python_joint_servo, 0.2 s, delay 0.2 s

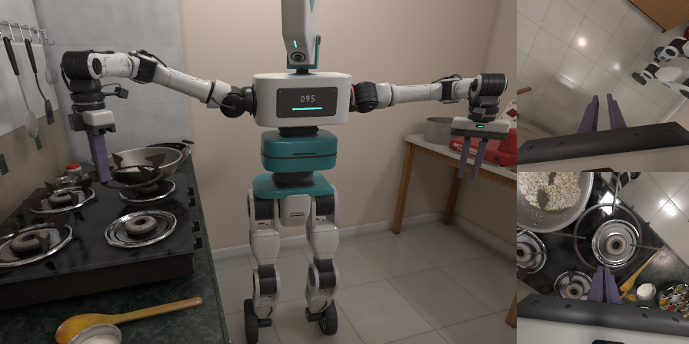R joints -12 114 9 79 112 -91 42, 391 -581 268, 0 -2 -100, 76 65 -2, 3. L joints 125 85 -115 111 -84 98 -14, 370 438 199, 0 0 -100, -64 -76 0, 20. Torso joints 387. Base. Camera 1134 -278 545, -93 11 -36, 12 99 -2
right.servo_j([-0.211, 1.987, 0.165, 1.371, 1.961, -1.591, 0.741])
right.gripper.move(0.003)
left.servo_j([2.182, 1.476, -2.001, 1.930, -1.460, 1.716, -0.251])
left.gripper.move(0.020)
torso.move(0.387)
base.move(0.000, 0.000, 0.000)

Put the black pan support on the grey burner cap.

right.servo_j([-0.550, 2.008, 0.280, 1.368, 1.996, -1.355, 0.618])
right.gripper.move(0.000)
left.servo_j([2.182, 1.478, -2.001, 1.930, -1.460, 1.716, -0.253])
